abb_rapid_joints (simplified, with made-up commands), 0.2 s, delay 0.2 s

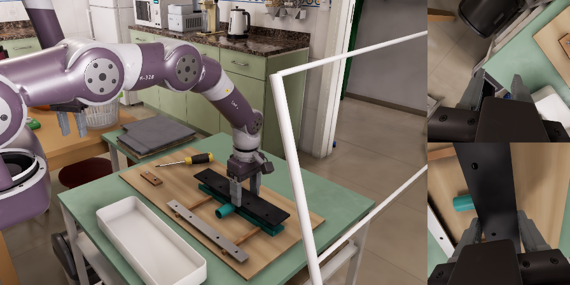R joints -2 84 0 52 0 42 -88, 599 -174 67, 3 0 -100, 100 0 3, 62. L joints 21 15 46 107 0 12 15, 329 294 185, 0 0 -100, 60 -80 0, 46. Torso joints 823. Base. Camera 21 -712 616, 59 68 -44, 75 -66 -1
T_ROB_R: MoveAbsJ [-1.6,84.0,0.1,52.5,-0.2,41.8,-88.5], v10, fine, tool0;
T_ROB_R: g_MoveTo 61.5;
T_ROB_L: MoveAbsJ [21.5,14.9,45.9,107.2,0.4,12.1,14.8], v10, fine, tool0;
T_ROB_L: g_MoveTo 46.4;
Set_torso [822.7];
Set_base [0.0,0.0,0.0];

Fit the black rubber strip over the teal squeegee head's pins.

T_ROB_R: MoveAbsJ [-1.5,92.6,-3.2,42.1,0.0,45.7,-88.2], v300, fine, tool0;
T_ROB_R: g_MoveTo 51.5;
T_ROB_L: MoveAbsJ [21.5,14.9,45.9,107.2,0.5,12.1,14.7], v10, fine, tool0;
Set_base [-0.2,-0.2,0.0];
